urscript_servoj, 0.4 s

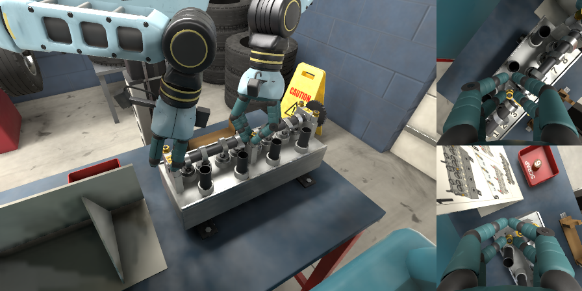R joints 81 26 -93 87 -100 100 86, 469 -138 193, -12 -27 -96, -91 41 0, 0, tips 19 -9 129, 19 5 128, -19 13 131, -19 -12 131. L joints 104 28 -121 103 -91 49 -66, 486 48 192, 19 -21 -96, -76 -64 -1, 4, tips 19 11 130, 19 -9 129, -19 -12 131, -19 14 131. Torso joints 803. Base. Camera 796 -202 509, -66 35 -66, 48 88 0
servoj([1.4062, 0.4560, -1.6171, 1.5244, -1.7369, 1.7402, 1.5005]) # right
rq_move(255) # right
set_thumb([0.019, -0.009, 0.129]) # right
set_index([0.019, 0.005, 0.128]) # right
set_middle([-0.019, 0.013, 0.131]) # right
set_ring([-0.019, -0.012, 0.131]) # right
servoj([1.8066, 0.4857, -2.1108, 1.7904, -1.5843, 0.8493, -1.1454]) # left
rq_move(246) # left
set_thumb([0.019, 0.011, 0.130]) # left
set_index([0.019, -0.009, 0.129]) # left
set_middle([-0.019, -0.012, 0.131]) # left
set_ring([-0.019, 0.014, 0.131]) # left
set_torso([0.803])
set_base([0.000, 0.000, 0.0000])

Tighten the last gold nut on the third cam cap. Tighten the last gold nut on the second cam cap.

servoj([1.3186, 0.5039, -1.4830, 1.4409, -1.5747, 1.7090, 2.3839]) # right
set_thumb([0.019, 0.000, 0.125]) # right
set_index([0.019, -0.007, 0.121]) # right
set_middle([-0.019, -0.006, 0.122]) # right
set_ring([-0.019, 0.008, 0.121]) # right
servoj([1.6389, 0.4971, -1.9240, 1.5770, -1.2553, 1.0719, -2.5503]) # left
rq_move(255) # left
set_thumb([0.019, -0.001, 0.125]) # left
set_index([0.019, 0.008, 0.120]) # left
set_middle([-0.019, 0.010, 0.119]) # left
set_ring([-0.019, -0.008, 0.120]) # left
set_base([0.000, 0.000, 0.0001])
